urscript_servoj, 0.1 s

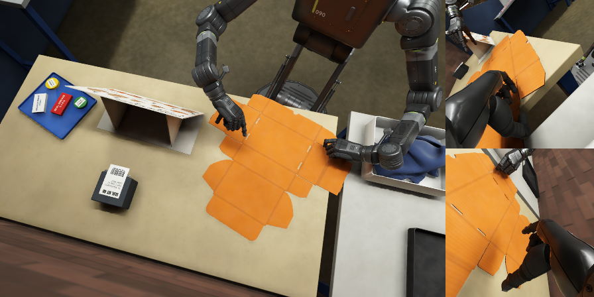R joints 49 34 -40 90 82 -68 -65, 535 -114 918, 36 15 -92, -4 99 14, 72, tips 15 -12 123, 15 105 124, 6 44 74, -10 40 66, -21 39 60. L joints 6 40 -4 100 87 -85 -76, 362 262 798, 6 -18 -98, -7 98 -19, 27, tips 16 -18 107, 16 -76 108, 6 -44 74, -10 -40 66, -21 -39 59. Torso joints 305. Base. Camera 866 85 1818, -26 -19 -95, -54 84 -2
servoj([0.8500, 0.5939, -0.6975, 1.5702, 1.4315, -1.1804, -1.1394]) # right
rq_move(64) # right
set_thumb([0.015, -0.012, 0.123]) # right
set_index([0.015, 0.105, 0.124]) # right
set_middle([0.006, 0.044, 0.074]) # right
set_ring([-0.010, 0.040, 0.066]) # right
set_little([-0.021, 0.039, 0.060]) # right
servoj([0.1098, 0.7065, -0.0616, 1.7375, 1.5174, -1.4800, -1.3292]) # left
rq_move(182) # left
set_thumb([0.016, -0.018, 0.107]) # left
set_index([0.016, -0.076, 0.108]) # left
set_middle([0.006, -0.044, 0.074]) # left
set_ring([-0.010, -0.040, 0.066]) # left
set_little([-0.021, -0.039, 0.059]) # left
set_torso([0.305])
set_base([0.000, 0.000, 0.0000])

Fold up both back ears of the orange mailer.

set_index([0.015, 0.106, 0.124]) # right
set_ring([-0.010, 0.040, 0.067]) # right
servoj([0.1531, 0.7023, -0.0760, 1.6863, 1.5204, -1.4909, -1.3489]) # left
rq_move(179) # left
set_thumb([0.016, -0.017, 0.107]) # left
set_base([0.000, 0.000, -0.0001])
